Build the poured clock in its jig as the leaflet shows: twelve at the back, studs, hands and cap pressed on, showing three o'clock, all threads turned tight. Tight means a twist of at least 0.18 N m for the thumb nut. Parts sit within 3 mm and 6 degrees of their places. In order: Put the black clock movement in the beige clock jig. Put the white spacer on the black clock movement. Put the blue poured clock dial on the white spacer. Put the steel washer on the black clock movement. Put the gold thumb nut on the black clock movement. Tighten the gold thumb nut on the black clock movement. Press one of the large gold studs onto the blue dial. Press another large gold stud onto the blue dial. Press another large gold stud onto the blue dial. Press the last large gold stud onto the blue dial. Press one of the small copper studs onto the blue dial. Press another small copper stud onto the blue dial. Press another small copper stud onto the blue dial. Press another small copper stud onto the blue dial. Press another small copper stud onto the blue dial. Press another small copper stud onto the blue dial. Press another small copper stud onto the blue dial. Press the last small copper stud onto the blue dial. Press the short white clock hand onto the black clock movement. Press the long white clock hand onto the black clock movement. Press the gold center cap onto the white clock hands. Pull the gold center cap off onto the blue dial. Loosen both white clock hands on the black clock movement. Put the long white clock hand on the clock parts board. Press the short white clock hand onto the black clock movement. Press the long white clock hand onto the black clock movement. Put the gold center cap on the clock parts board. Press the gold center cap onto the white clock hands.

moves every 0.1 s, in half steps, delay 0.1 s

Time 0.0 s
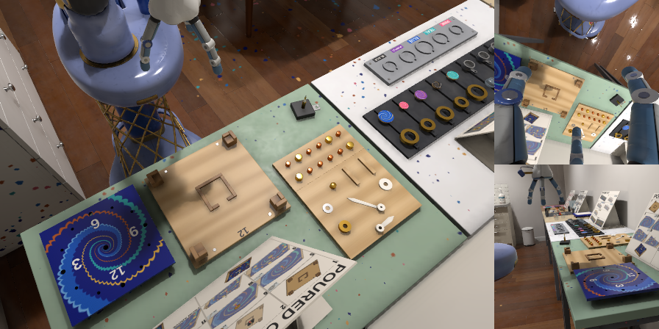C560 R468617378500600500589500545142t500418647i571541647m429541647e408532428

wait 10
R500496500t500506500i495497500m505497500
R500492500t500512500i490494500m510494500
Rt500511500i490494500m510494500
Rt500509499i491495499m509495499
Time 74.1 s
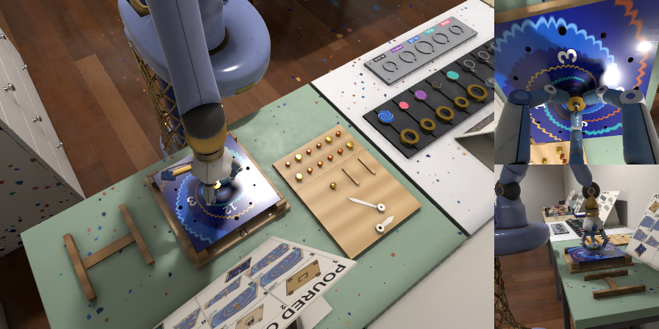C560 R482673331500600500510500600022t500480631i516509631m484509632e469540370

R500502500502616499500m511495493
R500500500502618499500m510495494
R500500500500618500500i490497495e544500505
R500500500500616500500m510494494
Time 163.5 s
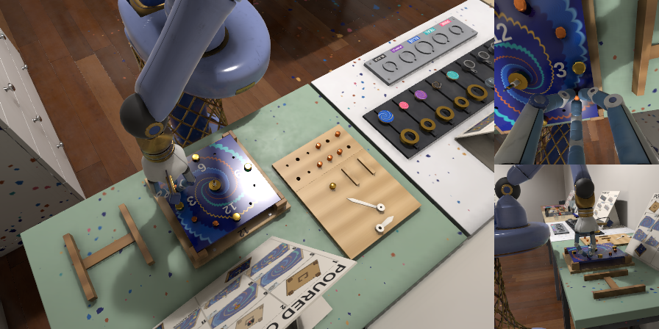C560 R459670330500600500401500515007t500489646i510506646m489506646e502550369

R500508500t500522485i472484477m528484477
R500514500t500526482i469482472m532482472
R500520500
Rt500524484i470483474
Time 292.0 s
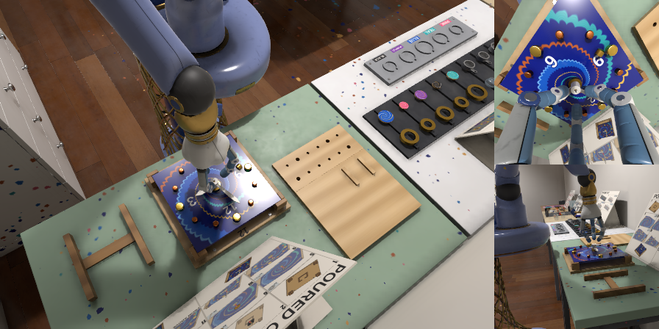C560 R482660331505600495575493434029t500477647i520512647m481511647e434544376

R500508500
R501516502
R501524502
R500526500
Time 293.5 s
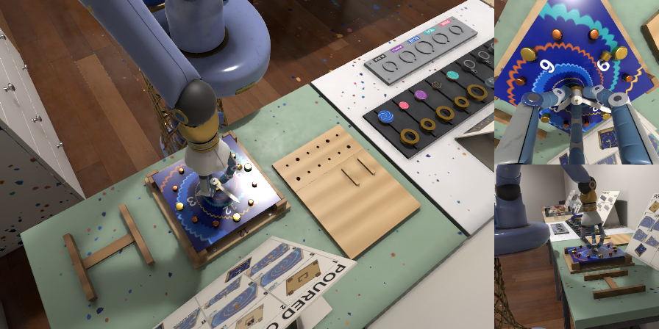C560 R482667331505600495575493434021t500482647i516509647m484509647e435547372

Rt500505500i495497500m505498500
Rt500505500i495497500m505498500
Rt500501499i498499499m501499499
Rt500510495i488493493m512493493
Rt500518490i478487484m522487485
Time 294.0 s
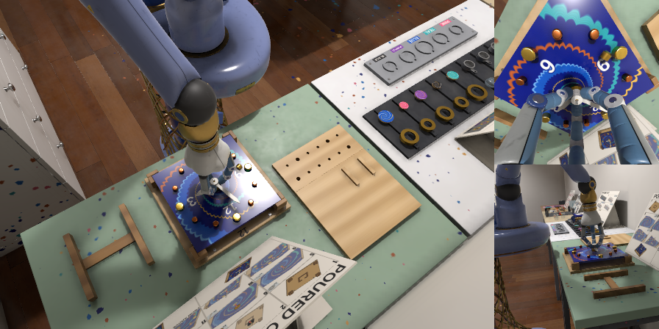C560 R482667331505600495575493434014t500485647i513508648m487508647e435547372

Rt500524485i471483477m529483478
Rt500523486i472484478m528484479
Ri473485479
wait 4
R500500500497500497500t500527482i467481471m534481471
R498500501494500494500t500528481i466481469m535480469
R498500501493500490500m535480468
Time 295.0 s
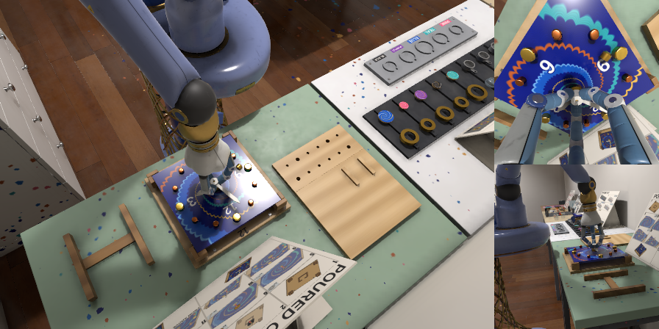C560 R482667331506600494575492434010t500487646i511506646m488507646e435547372

R498500501493500492500i466481469m536480468
R499500498496500495500
hold
hold
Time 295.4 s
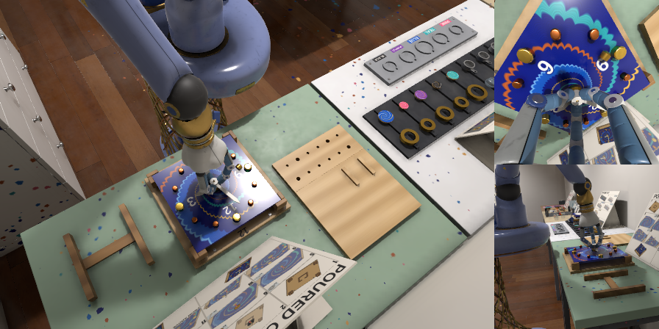C560 R481667331511599490574485434010t500488645i511506646m488507646e433546374

hold
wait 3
R499500498494500495500
R498500501491500492500
R498502501493500492500
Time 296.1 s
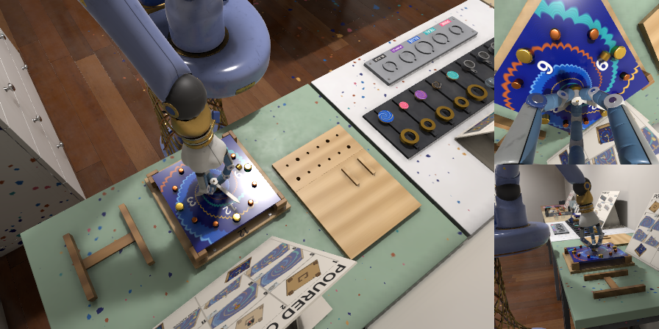C560 R481667331513599489574483435010t500488645i511506646m488507646e433545375

R499502498493498492500
R499500498
Re490504503
Rt500526483i465481468m536480467
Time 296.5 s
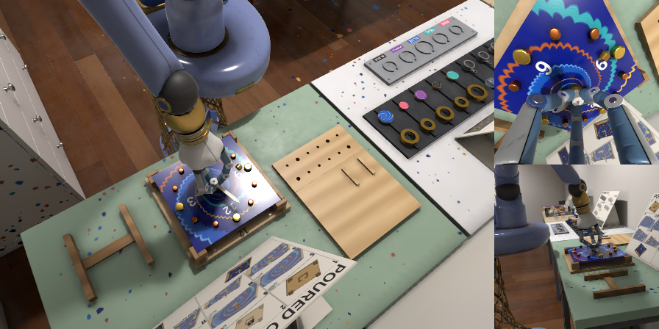C560 R481667331517597484573476436010t500488645i511507646m488507646e432544377

R499500498499500498500
hold
hold
hold
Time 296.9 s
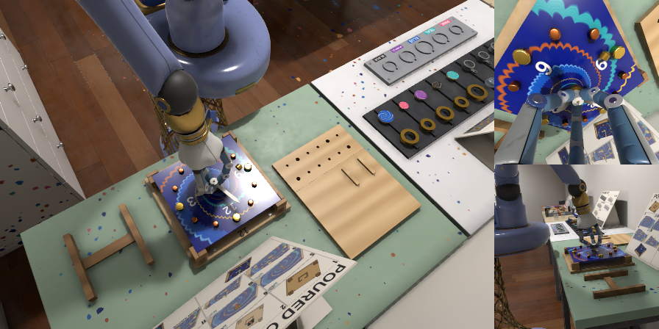C560 R481667331518597484573476436010t500488645i511507646m488507646e431545377

R499500498497500497500
R499502498493500492500
R497502499491500490500
R497502499491500492500
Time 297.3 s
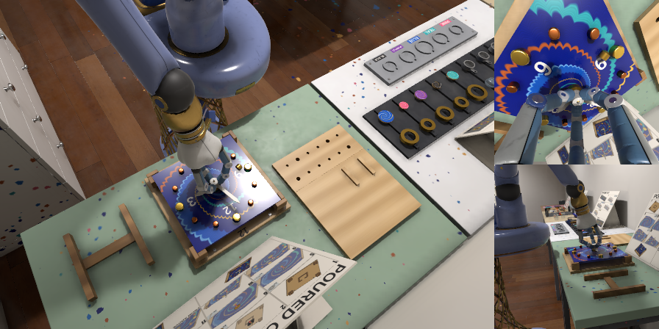C560 R481667331520596482572473436010t500488645i511507646m488507646e431544378

R499500498496500495500
R499500498t499525484m537480467
hold
hold
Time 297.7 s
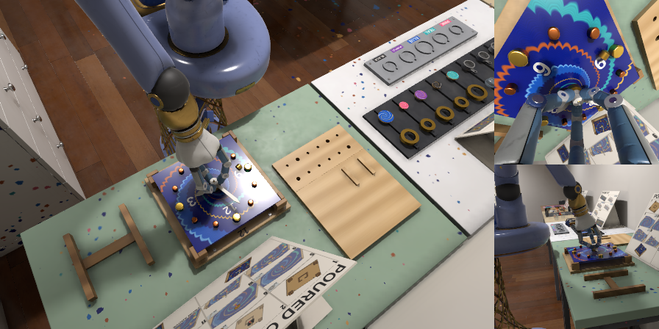C560 R481668331524595479571468437010t500488645i511507646m488508646e430544379

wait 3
R499502498494500495500t499526483i463480465m538479463
R498504501491500490500
R498506501491500490500t499526483e545476496
R498502501493500490500t499526483e570468495
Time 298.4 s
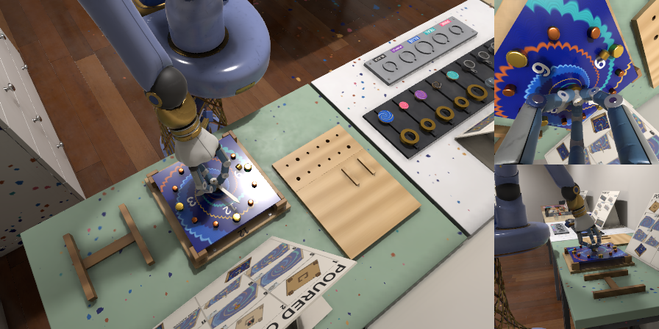C560 R481668331526594476570465438010t500488645i511507646m488508646e432542380

R499500498496500493500
Rt499524485
hold
hold
